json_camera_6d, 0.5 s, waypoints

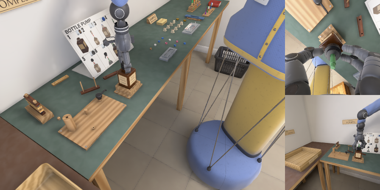R -82 -140 875, 3 71 70, -24 -68 70, 49, tips 0 -36 160, 15 35 161, -15 35 161. Base. Camera 651, -3 -72 -69
{"arm": {"position": [-0.082, -0.140, 0.875], "rotation": [-0.971, 0.186, -0.151, -0.238, -0.678, 0.695], "gripper": 0.049, "thumb": [0.000, -0.036, 0.160], "index": [0.015, 0.035, 0.161], "middle": [-0.015, 0.035, 0.161]}, "base": [0.000, 0.000, 0.000]}

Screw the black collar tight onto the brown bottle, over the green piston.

{"arm": {"position": [-0.081, -0.140, 0.875], "rotation": [-0.508, 0.613, -0.605, -0.861, -0.337, 0.381], "gripper": 0.049, "thumb": [0.000, -0.036, 0.160], "index": [0.015, 0.035, 0.161], "middle": [-0.015, 0.035, 0.161]}, "base": [0.000, 0.000, 0.000]}
